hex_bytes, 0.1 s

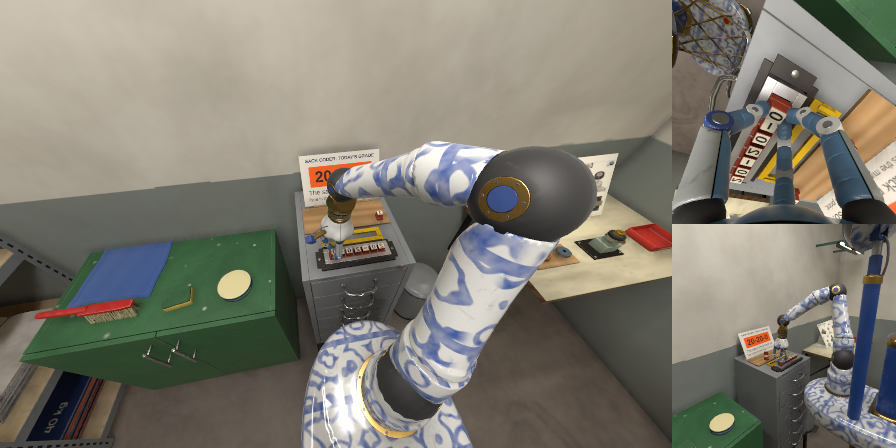R -6 557 410, -9 99 5, -17 -6 98, 14, tips 0 -27 148, 8 5 147, -8 5 147. Base. Head -10 48. Camera 604, 0 74 68, 100 0 0

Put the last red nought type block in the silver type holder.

80D80B81E83A7B47FFFFC800800800800800800800800800800800800800800
